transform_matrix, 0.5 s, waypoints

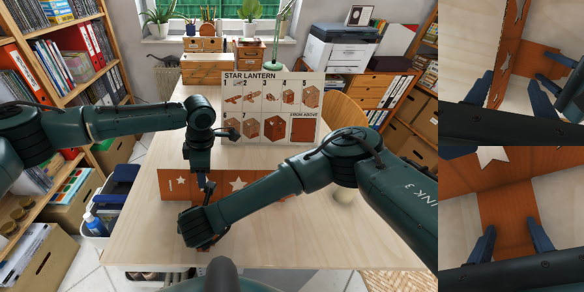R 394 45 17, 51 0 -86, -1 -100 0, 50. L 477 51 126, 3 1 -100, -100 -2 -3, 57. Base. Camera 111 1 551, 76 1 -65, 1 -100 0
right matrix: 0.862 -0.007 0.506 0.394 -0.008 -1.000 -0.001 0.045 0.506 -0.003 -0.862 0.017; gripper: 0.050
left matrix: 0.019 -0.999 0.033 0.477 -1.000 -0.019 0.015 0.051 -0.014 -0.033 -0.999 0.126; gripper: 0.057
base: 0.000 0.000 0.000

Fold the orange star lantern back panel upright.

right matrix: 0.868 -0.006 0.496 0.396 -0.006 -1.000 0.000 0.044 0.496 -0.003 -0.868 0.010
left matrix: -0.009 -0.999 -0.035 0.455 -1.000 0.009 0.009 0.049 -0.009 0.035 -0.999 0.103; gripper: 0.015
